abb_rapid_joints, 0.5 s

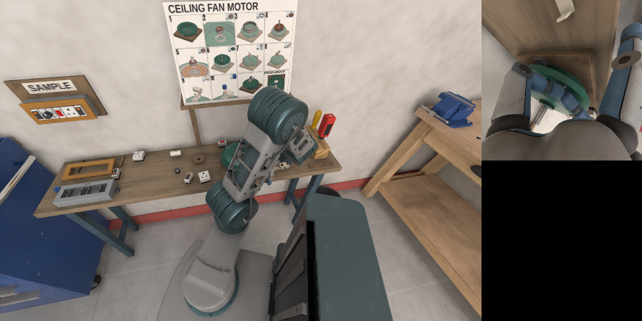R joints 99 33 20 132 -42 24 -165, 13 -504 56, 49 -38 -79, 61 79 0, 0, tips 0 -9 128, 119 0 142, 0 11 128, -119 0 142. Torso joints 517. Base. Head -78 48. Camera -44 86 708, 14 -66 -74, -98 -21 0
MoveAbsJ [98.7,33.2,20.1,132.3,-42.3,23.9,-165.1], vmax, fine, tool0;
g_MoveTo 0.4;
Set_thumb [0.0,-8.6,127.8];
Set_index [119.0,0.0,142.3];
Set_middle [0.0,10.8,128.0];
Set_ring [-119.1,0.0,142.2];
Set_torso [516.6];
Set_base [0.0,0.0,0.0];
Set_head [-77.9,47.6];

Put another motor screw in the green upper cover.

MoveAbsJ [98.7,33.2,20.2,132.3,-42.3,23.8,-165.1], vmax, fine, tool0;
g_MoveTo 21.3;
Set_thumb [0.0,-20.1,127.2];
Set_index [121.6,0.0,139.7];
Set_middle [0.0,20.3,128.1];
Set_ring [-120.9,0.0,140.5];
Set_base [-0.2,0.0,0.0];
Set_head [-77.8,47.6];
